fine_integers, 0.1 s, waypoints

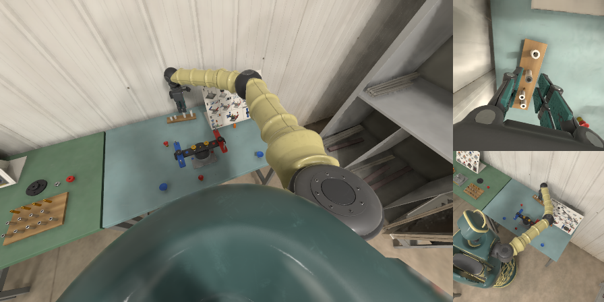R 965 -226 94, 0 0 -100, -92 39 0, 32. Base. Head -33 57. Camera 110 -39 804, 46 -30 -84, -54 -84 0
96509,-22643,9416,17391,-26125,-21,3177,0,0,0,-5733,9880

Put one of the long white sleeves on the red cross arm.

96434,-22641,7423,17383,-26140,-1,3177,6,-1,2,-5717,9877
